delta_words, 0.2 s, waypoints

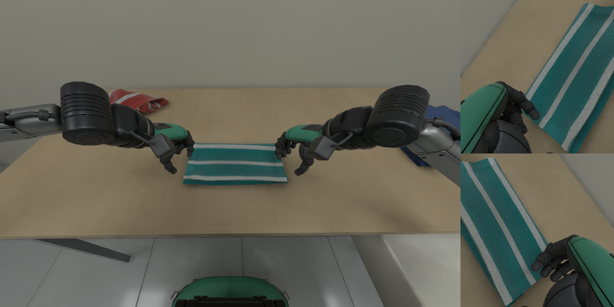R 155 317 246, 1 100 -3, -47 3 88, 47, tips 15 16 124, 21 78 125, 4 78 125, -13 78 122, -27 81 109. L -128 317 251, -2 100 -3, -47 -3 -88, 30, tips 15 -16 124, 15 -78 125, 7 -44 74, -10 -40 66, -21 -39 60. Base. Head 0 35. Camera 1195, 0 75 66, 100 0 0

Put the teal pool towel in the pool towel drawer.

R right 2 up 12 away 3 ccw 7 open 3t500498500i500501500m500501500r500501500l500501500 L left 2 up 12 away 3 cw 7 open 2t500501500i500499500m500500500r500500500l500500500
